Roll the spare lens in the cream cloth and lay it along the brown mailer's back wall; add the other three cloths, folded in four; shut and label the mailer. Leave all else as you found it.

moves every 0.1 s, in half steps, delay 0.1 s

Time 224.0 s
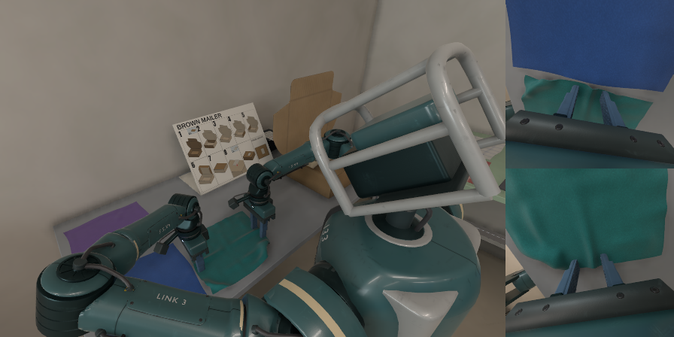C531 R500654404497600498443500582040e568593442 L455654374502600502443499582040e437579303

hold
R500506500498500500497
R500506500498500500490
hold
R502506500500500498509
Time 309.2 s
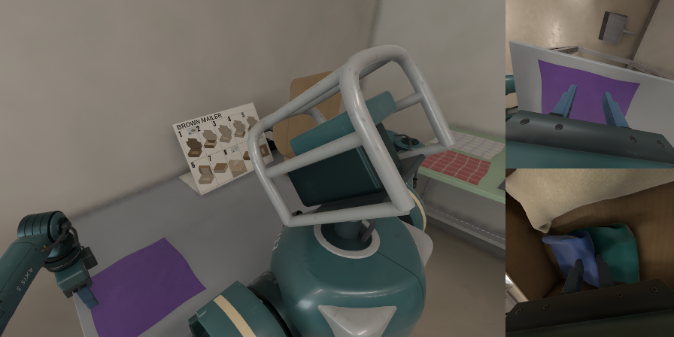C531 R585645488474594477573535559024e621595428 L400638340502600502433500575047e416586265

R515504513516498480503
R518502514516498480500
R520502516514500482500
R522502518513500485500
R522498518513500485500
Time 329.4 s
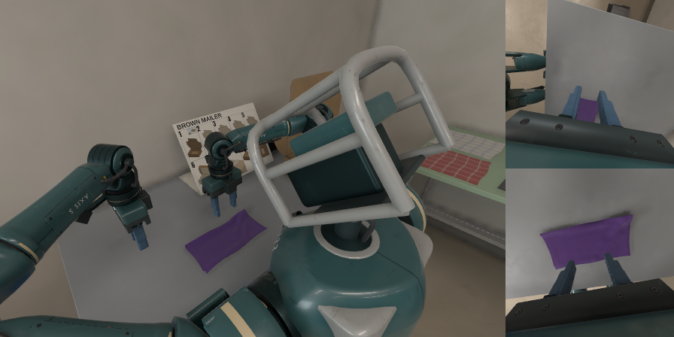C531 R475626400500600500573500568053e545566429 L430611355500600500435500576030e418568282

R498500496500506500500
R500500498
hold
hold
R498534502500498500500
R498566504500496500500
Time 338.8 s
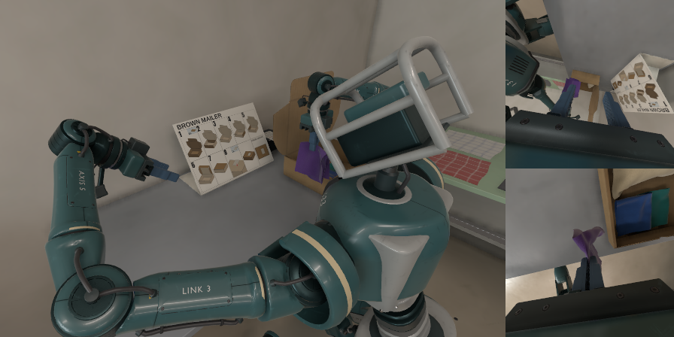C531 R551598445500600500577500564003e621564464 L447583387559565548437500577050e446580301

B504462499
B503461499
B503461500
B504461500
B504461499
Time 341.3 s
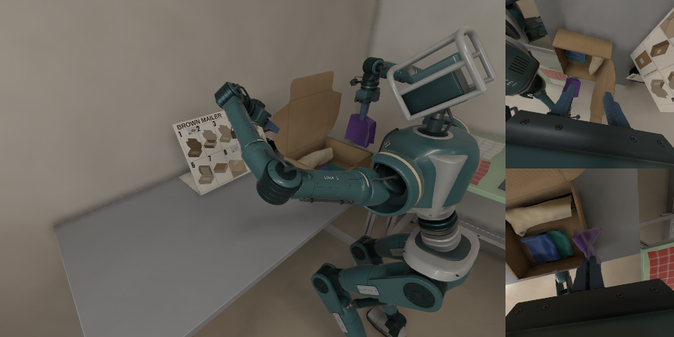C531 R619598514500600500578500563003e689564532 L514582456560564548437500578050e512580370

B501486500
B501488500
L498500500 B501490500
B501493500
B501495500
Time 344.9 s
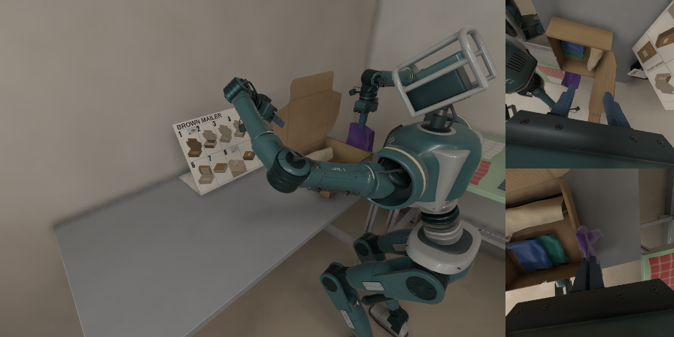C531 R619610515502600502577497563003e688565540 L519581465560564548437500578050e518579379

R472526477505500493500 L493492513
R472526479505500493500 L493492511
R474528479507500493500e447484489 L493492511
R474530479507500493500 L491492513
R474528481507500491500 L491492513
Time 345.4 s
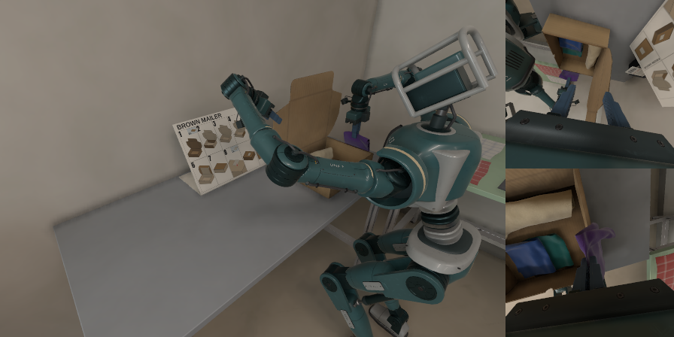C531 R611618509509599508577488563003e673561539 L517579468560564548437500578050e518577383

R474530481507500491500 L493492513
R476530480507500491500 L493492513
R476532480507500491500 L491492511
R476532482509500491500 L491492511
R476532482509500491500 L493492511
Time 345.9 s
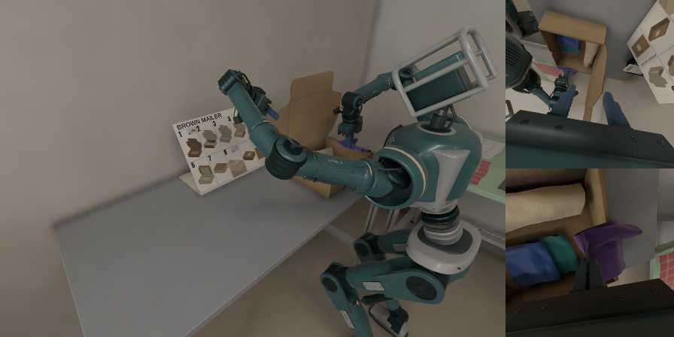C531 R604626503518597515575477562003e657560535 L515576471560564548437500578050e518575388

R478532482509500489500 L493492511
R478532482509500489500 L493494511
R478532482509500489500 L493494511
R478530482509500489500 L495494509
R476528480511500489500 L495494509
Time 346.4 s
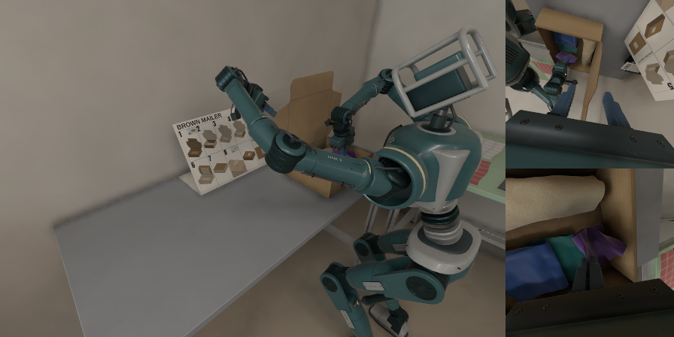C531 R598636498528593523572464559003e641563529 L513574474560564548437500578050e518573393

R476526480511500489500 L497496506
R478520482507500493500 L497496506
R480516482504500496500 L496496504
R482512486 L498498504
R487508489 L498500502
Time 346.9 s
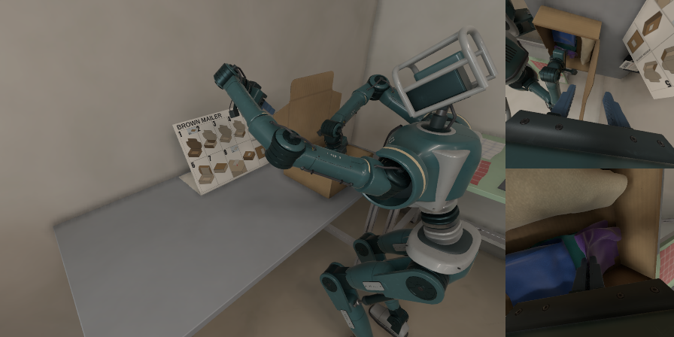C531 R592642493536588530569453556003e627567520 L511573476560564548437500578050e518572396

hold
hold
R500500500
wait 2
R496500498500500502500
R491502495498500504513
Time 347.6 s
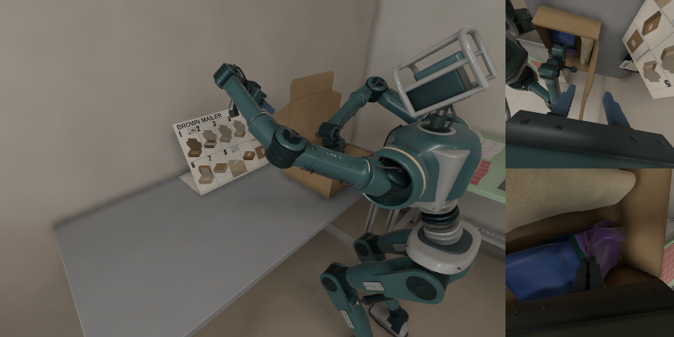C531 R590643491536588530569453556003e626568519 L511573476560564548437500578050e518572396

R489500495496500504500
R491498495495500507521
R494500497493500509500
R496500496491498509505
R493500495489500511500
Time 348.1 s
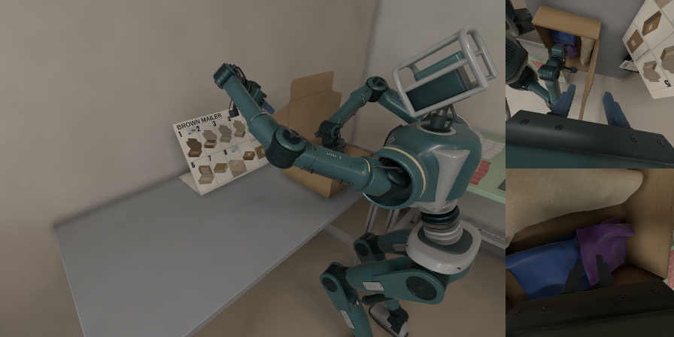C531 R588643490531591527571459557024e627568520 L511573476560564548437500578050e518572396

R491500493487500513500
R489502491486500518500
R485502487484500520500
R482502486484500520500
R480500484486500518500
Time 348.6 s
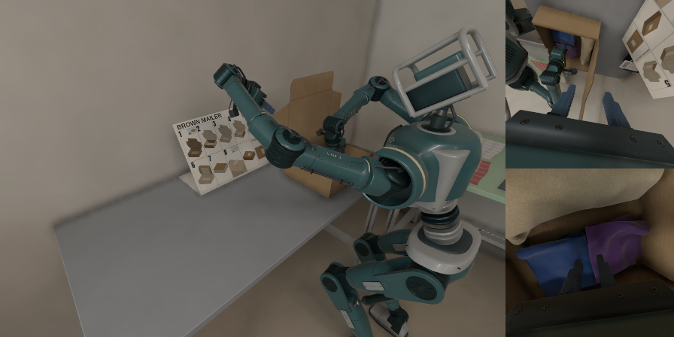C531 R585643487517597515575478562026e632569526 L511573476560564548437500578050e518572396

R480498482487500515500
R480496484487500513500
R482488486489500513500
R487476491491500511508
R498454502495500507500
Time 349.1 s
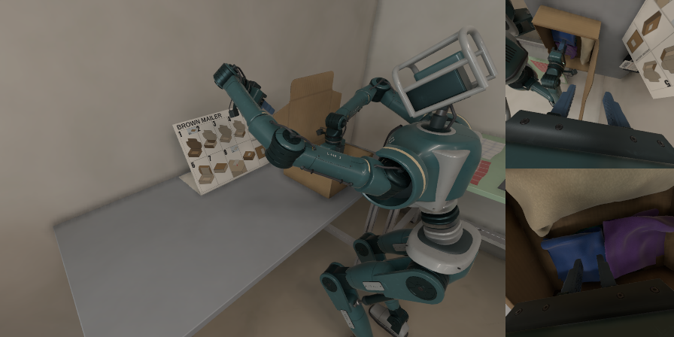C531 R580642483503600502577496563026e635571529 L511573476560564548437500578050e518572396

R510438515498500502513
R525442532
R541454544500500500505e558478520
R548462554
R547470552
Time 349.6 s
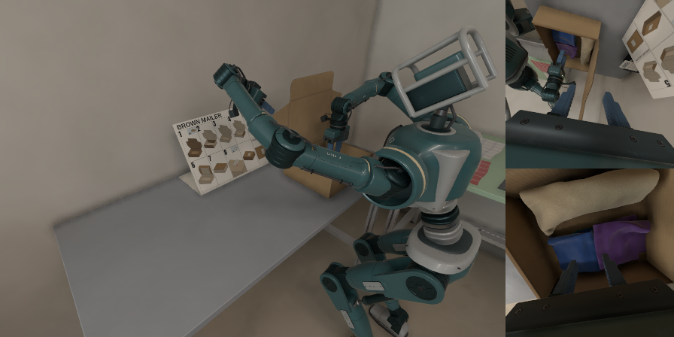C531 R585628489499600500577501563046e646565533 L511573476560564548437500578050e518572396

R529482533
hold
R502500500
hold
R502502500500500498497
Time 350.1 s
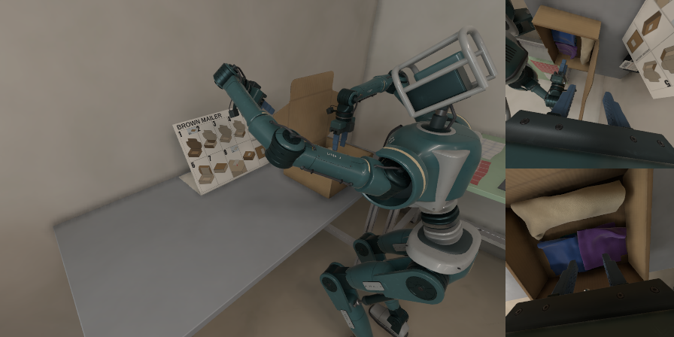C531 R591624496499600500577501564046e655564537 L511573476560564548437500578050e518572396

R504506502504500498500
R509510505508502499493
R517516508512502499500
R525522514516500496491
R532528515518500496500
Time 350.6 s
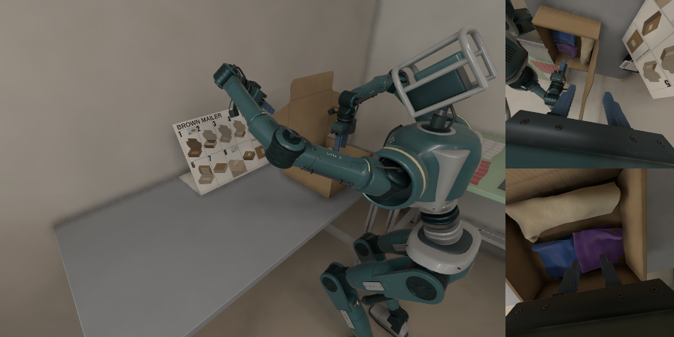C531 R593626497501600505578496563036e655564536 L511573476560564548437500578050e518572396

R534530515520502496490
R536530516522502496500
R534530517522502496491
R534534515520502496500
R529538513518502496500
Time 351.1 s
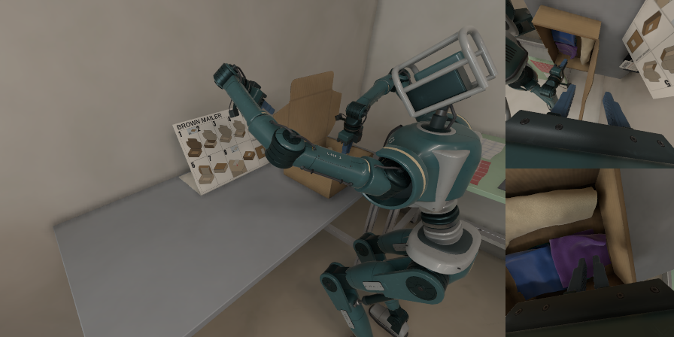C531 R602634502504597524578482559009e656562536 L511573476560564548437500578050e518572396

R521542510
R515544507502500498492e492512503
R511536505
R504524504
R501512506
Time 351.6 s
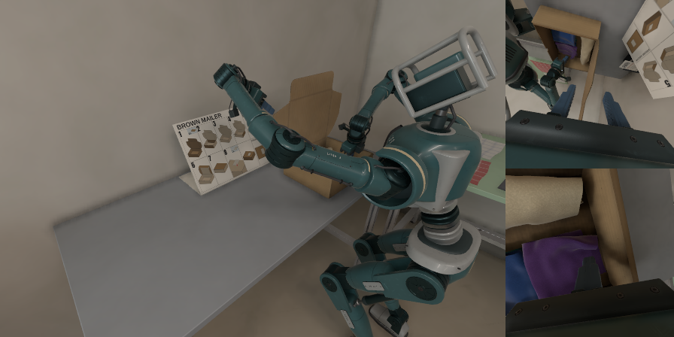C531 R608645505507595532578475557000e654564536 L511573476560564548437500578050e518572396

R493504511
R487502515
R484502520
R480502522
R480502522
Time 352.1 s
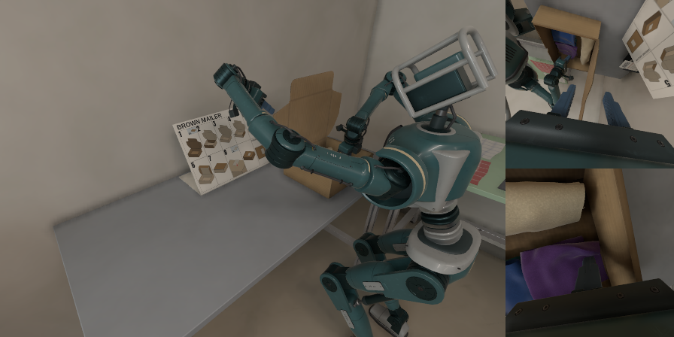C531 R606647508507595532578475557000e654566537 L511573476560564548437500578050e518572396

R480504520
R480502520
R480500520
R480498520
R483498516
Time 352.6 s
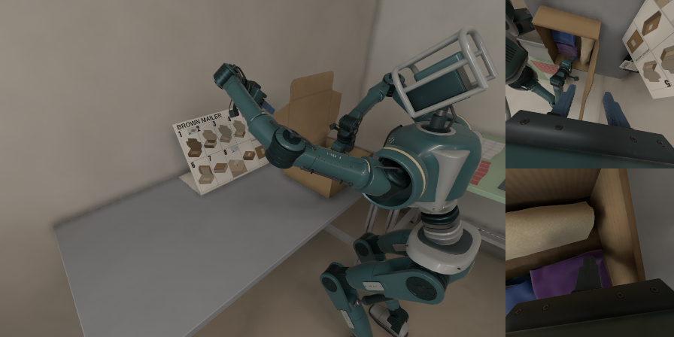C531 R600648514507595532578475557000e653568538 L511573476560564548437500578050e518572396

R489496509
R496484502
R502470500
R506454499498496500500
R508446497496494500500
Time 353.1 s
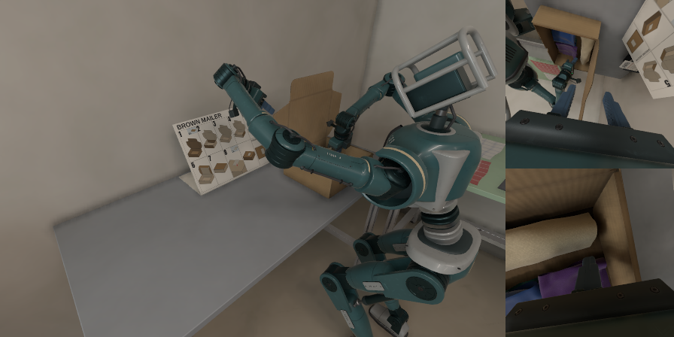C531 R598644516507595532578475557000e654567537 L511573476560564548437500578050e518572396

R508464497
hold
hold
hold
R512470503492490501510
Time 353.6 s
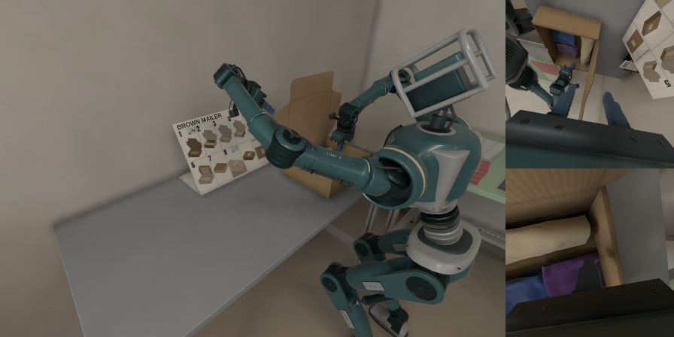C531 R599636516506595530577476560000e658564537 L511573476560564548437500578050e518572396

R524440504482480500516e565488510
R532430503478476500500e573490509
R532434503478474500516
R531434505478474500500
R531434505478474500507
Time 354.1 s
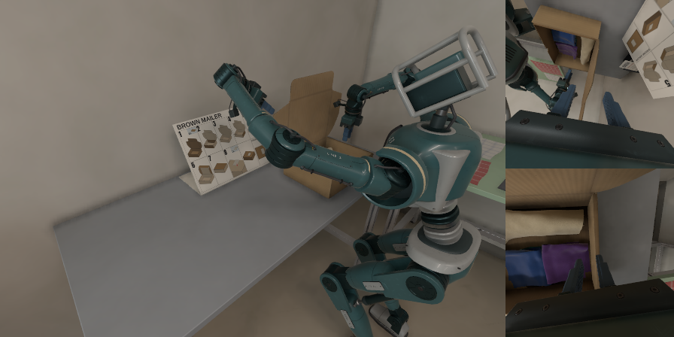C531 R606621517501599514563488577024e673563539 L511573476560564548437500578050e518572396

R531438505480474502500
R529444509484474504500
R525458514489474509500
R522470518491472515505
R520476520494472517500
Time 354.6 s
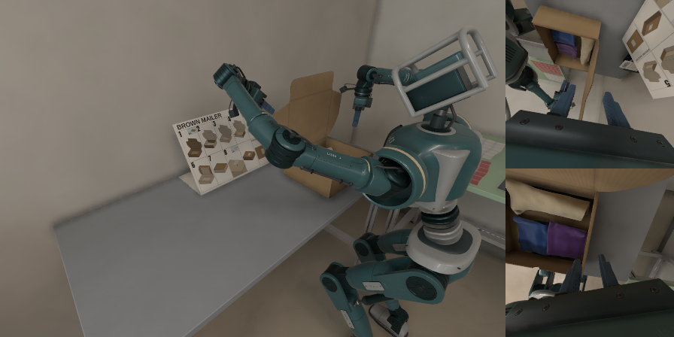C531 R614606519494600499541504591035e687566541 L511573476560564548437500578050e518572396

R518476520496474517500
R518476520498474518500
R518476522496472519504
R518476522496472519500
R518476520496474519500
